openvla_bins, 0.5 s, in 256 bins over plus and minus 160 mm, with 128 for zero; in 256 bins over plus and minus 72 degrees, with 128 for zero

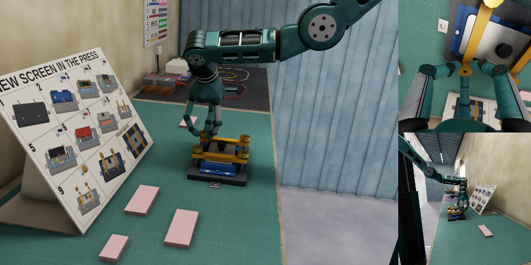R 15 -3 932, -5 92 38, -39 33 -86, 20, tips 0 -17 151, 16 9 151, -17 10 152. Base. Camera 408, 5 -93 -37

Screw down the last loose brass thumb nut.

128 127 128 128 122 125 49 128 112 134 147 138 138 108 140 139 128 128 128
